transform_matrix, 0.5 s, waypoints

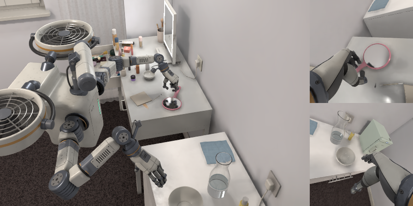R 406 -299 258, -1 0 -100, 97 -26 -1, 96, tips 15 -12 123, 21 106 124, 4 106 125, -13 107 122, -28 104 102. L 406 495 51, -6 -5 -100, -95 32 4, 14, tips 17 -26 106, 17 -67 108, 7 -44 74, -10 -40 67, -21 -39 60. Camera 539 -1013 1258, -12 75 -65, 99 14 -1
right matrix: 0.261 0.965 -0.011 0.406 0.965 -0.261 -0.002 -0.299 -0.005 -0.010 -1.000 0.258; gripper: 0.096; thumb: 0.015 -0.012 0.123; index: 0.021 0.106 0.124; middle: 0.004 0.106 0.125; ring: -0.013 0.107 0.122; little: -0.028 0.104 0.102
left matrix: -0.320 -0.946 -0.058 0.406 -0.945 0.322 -0.050 0.495 0.066 0.038 -0.997 0.051; gripper: 0.014; thumb: 0.017 -0.026 0.106; index: 0.017 -0.067 0.108; middle: 0.007 -0.044 0.074; ring: -0.010 -0.040 0.067; little: -0.021 -0.039 0.060

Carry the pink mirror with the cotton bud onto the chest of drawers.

right matrix: 0.261 0.965 -0.011 0.406 0.965 -0.262 -0.002 -0.299 -0.005 -0.010 -1.000 0.258
left matrix: -0.548 -0.837 0.000 0.332 -0.837 0.548 -0.003 0.471 0.002 -0.002 -1.000 0.035; gripper: 0.007; thumb: 0.018 -0.031 0.106; index: 0.018 -0.062 0.108; ring: -0.009 -0.039 0.067
